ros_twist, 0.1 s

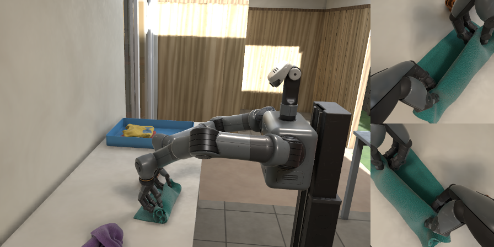R 546 -101 849, -61 5 -79, 78 21 -59, 6, tips 18 35 124, 24 58 125, 6 58 124, -13 52 121. L 555 68 848, -61 4 -79, -74 33 59, 5, tips 18 -39 123, 25 -60 125, 6 -60 124, -13 -55 121. Base. Camera 332 1263 1605, 9 -95 -30, -99 -11 3

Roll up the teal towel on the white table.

right_twist: {linear: {x: 0.017, y: -0.003, z: -0.004}, angular: {x: 0.01, y: -0.22, z: 0.00}}
right_gripper: {position: 0.010}
right_thumb: {thumb_x: -0.005, thumb_y: -0.066, thumb_z: 0.020}
right_index: {index_x: 0.001, index_y: 0.040, index_z: 0.014}
right_middle: {middle_x: 0.000, middle_y: 0.018, middle_z: 0.011}
right_ring: {ring_x: -0.006, ring_y: 0.018, ring_z: 0.000}
left_twist: {linear: {x: 0.023, y: -0.002, z: -0.006}, angular: {x: -0.01, y: -0.22, z: 0.00}}
left_gripper: {position: 0.012}
left_thumb: {thumb_x: -0.005, thumb_y: 0.062, thumb_z: 0.016}
left_index: {index_x: 0.000, index_y: -0.036, index_z: 0.011}
left_middle: {middle_x: 0.000, middle_y: -0.017, middle_z: 0.007}
left_ring: {ring_x: -0.006, ring_y: -0.012, ring_z: 0.000}
cmd_vel: {linear: {x: 0.000, y: 0.000}, angular: {z: 0.00}}
